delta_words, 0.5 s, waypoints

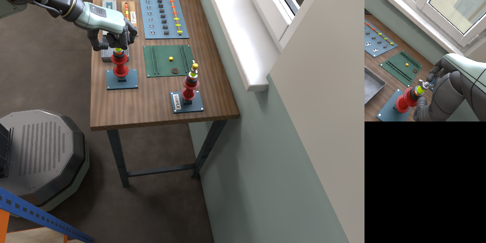R -137 527 577, 13 99 4, 96 -13 26, 26, tips 23 25 130, 23 88 130, 8 53 83, -14 50 74. Base. Camera 1467, 11 85 52, 99 -13 0

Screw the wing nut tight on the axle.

R left 28 up 8 near 23 open 19t496489515i497512516m500499506r500498505 B500500500
